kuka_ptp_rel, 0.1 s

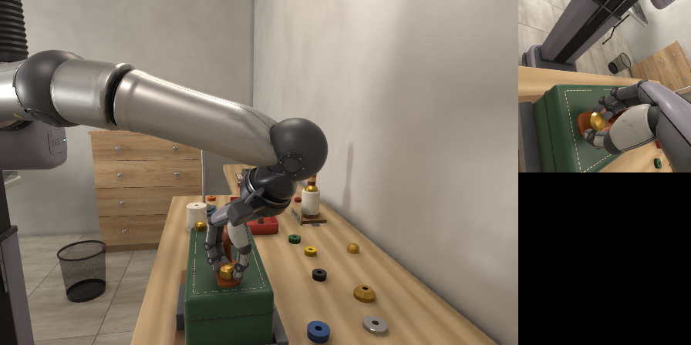R joints 99 46 48 37 145 105 37, 482 -378 943, 1 0 -100, -60 80 0, 22, tips 13 22 104, 21 56 105, 4 56 106, -9 36 47. Torso joints 793. Base. Camera 450 -783 1168, 17 96 -21, 99 -17 2

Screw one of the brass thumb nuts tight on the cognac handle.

PTP_REL {A1 0.62, A2 -1.77, A3 -1.16, A4 1.21, A5 -4.69, A6 0.99, A7 -9.55}
GRIP(22.6)
